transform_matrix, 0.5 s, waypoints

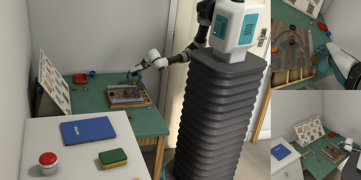R 321 -391 62, 0 0 -100, 70 -72 0, 27, tips 13 25 124, 24 68 125, 6 67 125, -10 43 56, -22 42 51. Base. Camera 1177 1113 978, -44 -76 -49, -88 47 6
matrix: 0.719 0.695 -0.004 0.321 0.695 -0.719 -0.005 -0.391 -0.006 0.001 -1.000 0.062; gripper: 0.027; thumb: 0.013 0.025 0.124; index: 0.024 0.068 0.125; middle: 0.006 0.067 0.125; ring: -0.010 0.043 0.056; little: -0.022 0.042 0.051
base: 0.000 0.000 0.000

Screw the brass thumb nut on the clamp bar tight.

matrix: 0.152 0.988 0.006 0.321 0.988 -0.152 0.001 -0.389 0.002 0.005 -1.000 0.063; gripper: 0.028; thumb: 0.014 0.025 0.124; middle: 0.006 0.068 0.126; ring: -0.010 0.041 0.063; little: -0.021 0.040 0.058
